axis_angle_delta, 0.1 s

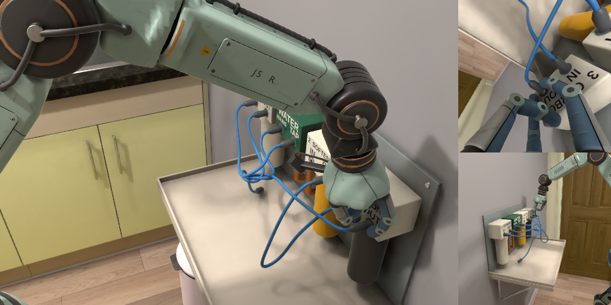R 593 -38 1055, 25 7 -97, 93 25 26, 30, tips 0 29 101, 17 8 148, -19 9 148. Camera 270 -487 1564, 20 79 -58, 97 -26 -2

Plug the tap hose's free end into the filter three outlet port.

position: 0.1 0.0 -0.1; rotation: -0.14 0.96 0.23 0.2; gripper: 2.6; thumb: 0.0 -0.2 0.7; index: 0.0 0.0 0.0; middle: 0.4 -0.2 0.1
